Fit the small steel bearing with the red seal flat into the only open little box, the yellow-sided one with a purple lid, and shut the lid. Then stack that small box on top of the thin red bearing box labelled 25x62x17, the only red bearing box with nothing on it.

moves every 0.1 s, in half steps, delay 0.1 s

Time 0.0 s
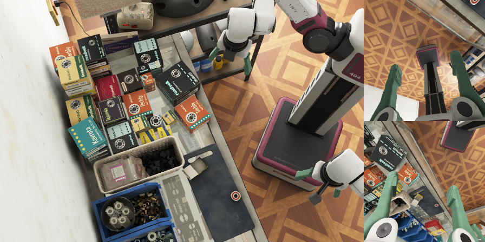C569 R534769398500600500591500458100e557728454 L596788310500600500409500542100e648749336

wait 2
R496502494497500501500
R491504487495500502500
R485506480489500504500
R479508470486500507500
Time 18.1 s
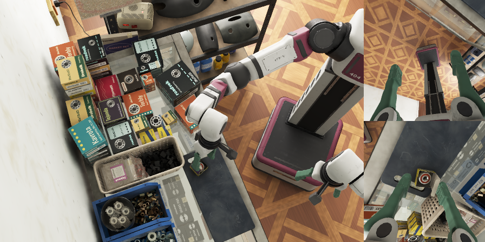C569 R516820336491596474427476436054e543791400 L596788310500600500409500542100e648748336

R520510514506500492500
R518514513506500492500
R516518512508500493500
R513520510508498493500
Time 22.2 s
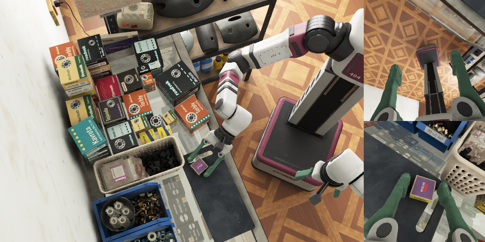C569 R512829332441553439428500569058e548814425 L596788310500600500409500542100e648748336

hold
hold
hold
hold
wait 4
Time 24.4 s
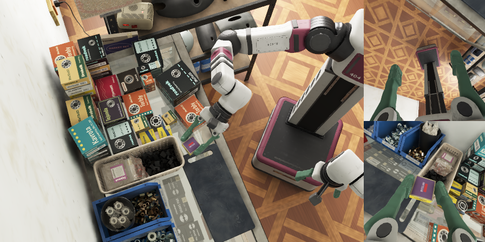C569 R502797344436553444434500575043e537788431 L596788310500600500409500542100e648748336

R432500583500518500500
R433502581502518501500
R433502581502518501500
R435504582500520500500
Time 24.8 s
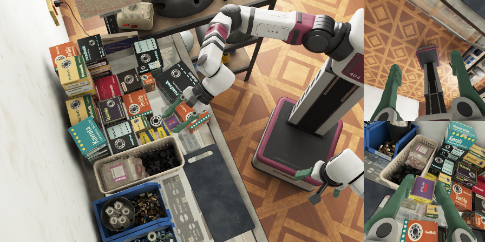C569 R487797362429553454445500584043e538774446 L596788310500600500409500542100e648748336

R434508584499520502500
R432512583499518502500
R433514581500516500500
R435516580503516499500
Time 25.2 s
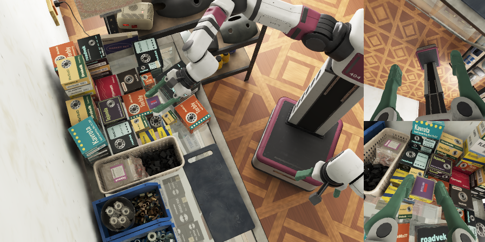C569 R471799380423553464458500591043e541761453 L596788310500600500409500542100e648748336

R435520580502516501500
R440520575500516500500
R449518566500514500500
R462514548500510500500
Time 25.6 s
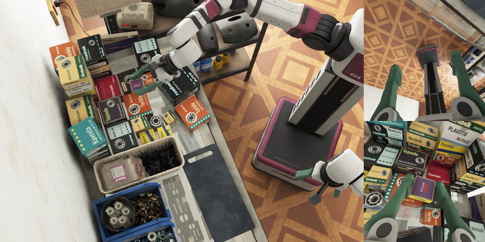C569 R457803398420553473469500595043e542762455 L596788310500600500409500542100e648748336

R477508529500508500500
R492502512
R499498502
hold
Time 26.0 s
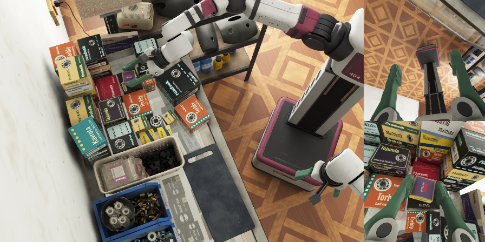C569 R451806405418553478474500597043e541766455 L596788310500600500409500542100e648748336

hold
R487504498
R473506496
R457512493499502502500
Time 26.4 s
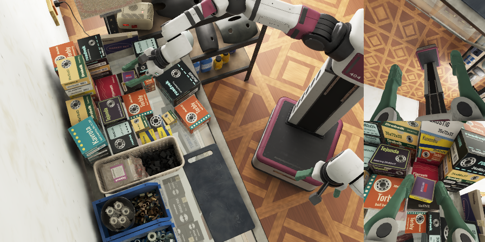C569 R450806405418553478474500597043e541768455 L596788310500600500409500542100e648748336

R443518490
R439520489
R446522488
R465524490502502501500
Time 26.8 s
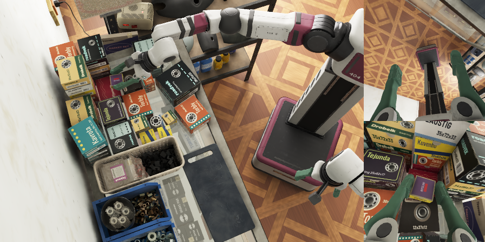C569 R438809403418553478475501597043e537780442 L596788310500600500409500542100e648748336

R482526496
R493522501
R498516504
R501508503
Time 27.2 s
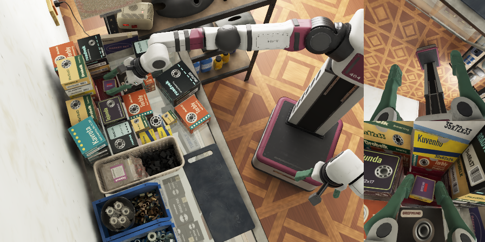C569 R433815401418553479475500597043e536782429 L596788310500600500409500542100e648748336

hold
R500500500
hold
R500500500
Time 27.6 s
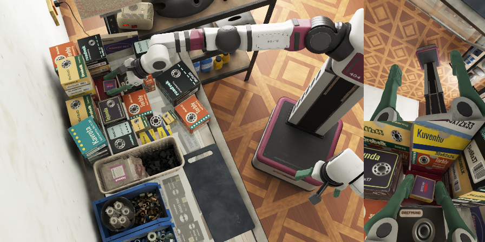C569 R433816402418553479476500597043e536783429 L596788310500600500409500542100e648748336

hold
R500500500500500500508
hold
hold
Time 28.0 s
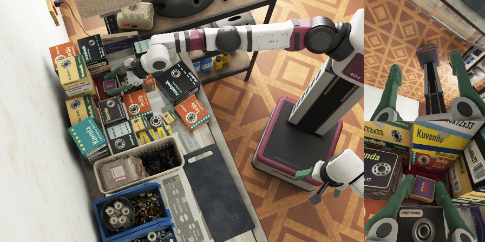C569 R433816402418553479476500597043e536783429 L596788310500600500409500542100e648748336

hold
R500498500
R504490502
R505478503
